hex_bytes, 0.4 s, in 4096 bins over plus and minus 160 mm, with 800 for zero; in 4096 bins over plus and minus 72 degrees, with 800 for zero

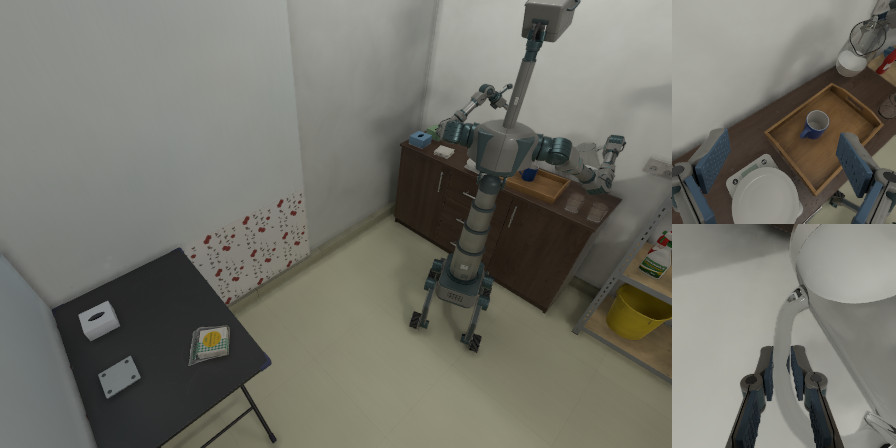R 1553 1058 1832, 47 70 54, -85 18 50, 16. L 1034 878 2087, 82 57 6, 7 1 -100, 96. Base. Camera 1310, -1 64 77, 100 2 0

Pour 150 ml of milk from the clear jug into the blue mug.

6EEA4C78D8B47CB728FFF800800800800800800000800800800
